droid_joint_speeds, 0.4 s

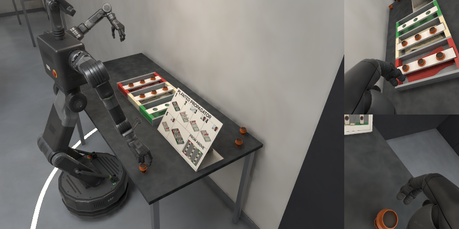R joints 37 115 -114 109 -3 -31 153, 42 -669 80, 0 0 -100, 25 -97 0, 52, tips 15 13 124, 24 80 125, 6 81 125, -10 40 66, -22 39 60. L joints 66 41 -31 70 89 -103 -55, 521 295 334, -1 0 -100, -20 98 0, 72, tips 15 -3 124, 24 -90 126, 6 -90 125, -10 -40 66, -21 -39 60. Torso joints 392. Base. Camera -545 -1579 1157, 53 61 -59, 76 -65 1

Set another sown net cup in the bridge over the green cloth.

[0.04, -0.05, -0.05, -0.03, -0.03, -0.02, 0.03, 0.46, 0.000, 0.000, 0.000, 0.000, 0.000, 0.000, 0.000, 0.000, 0.000, 0.000, 0.000, 0.000, 0.000, 0.000, 0.000, 0.00, 0.00, 0.00, 0.00, 0.00, 0.00, 0.00, 0.25, 0.000, 0.000, 0.000, 0.000, 0.000, 0.000, 0.000, 0.000, 0.000, 0.000, 0.000, 0.000, 0.000, 0.000, 0.000, 0.000, 0.000, 0.000, 0.000]
